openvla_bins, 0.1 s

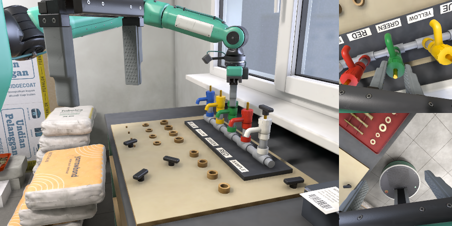R -73 -34 330, 1 96 28, -41 26 -87, 110. L 213 -40 975, 2 96 28, 18 -28 94, 33. Base. Camera 403, -2 -96 -28

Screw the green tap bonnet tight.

128 128 128 128 128 128 255 128 128 128 128 128 128 99 128 128 128
